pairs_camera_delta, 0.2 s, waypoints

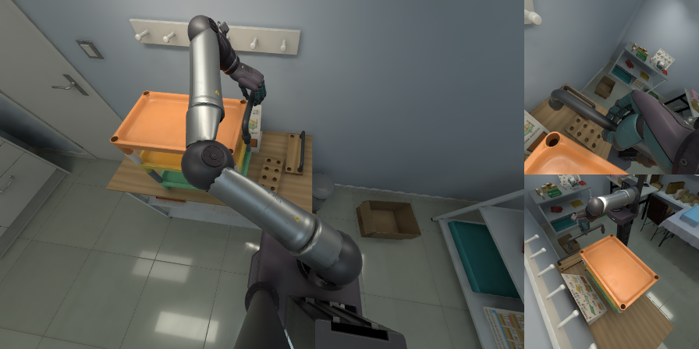R -33 -282 640, 0 36 93, 100 7 -3, 17, tips 15 27 124, 21 60 126, 4 58 125, -13 58 121, -27 56 110. Base. Camera 959, 0 -48 -88

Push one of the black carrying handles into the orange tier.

position x=-43 y=+8 z=-42 rotation rx=-0.1 ry=-0.4 rz=-0.2 grip=-15 thumb thumb_x=-2 thumb_y=+12 thumb_z=-3 index index_x=+0 index_y=-5 index_z=-2 middle middle_x=+0 middle_y=-3 middle_z=-1 ring ring_x=+1 ring_y=-2 ring_z=-1 little little_x=+0 little_y=+0 little_z=+0 | base forward=+0 left=+0 turn_left=+0.0
